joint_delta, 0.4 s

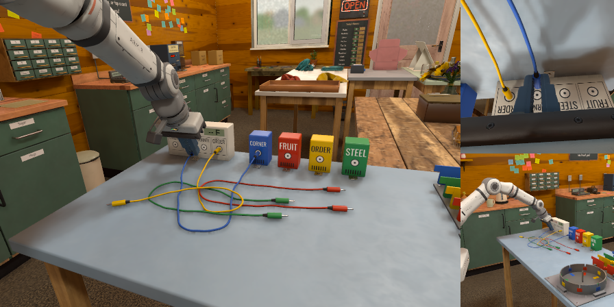R joints -26 49 72 -9 30 15, 763 330 50, 48 15 -86, -31 95 0, 9. Torso joints 383. Camera 290 -189 312, 72 59 -37, 62 -78 -4

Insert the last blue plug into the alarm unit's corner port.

R500520469490508519491
